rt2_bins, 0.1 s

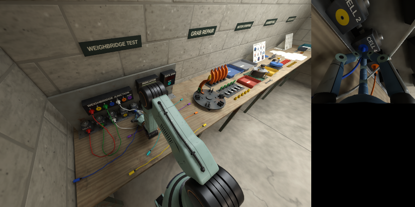R 621 -8 893, 98 -1 -18, 8 -87 49, 1, tips 0 -9 146, 4 2 144, -10 7 147. Base. Camera 39 167 1567, 62 -38 -69, -52 -85 0

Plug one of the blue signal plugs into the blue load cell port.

0 131 128 128 128 128 128 255 128 128 128 128 128 128 128 128 128 128 128 128
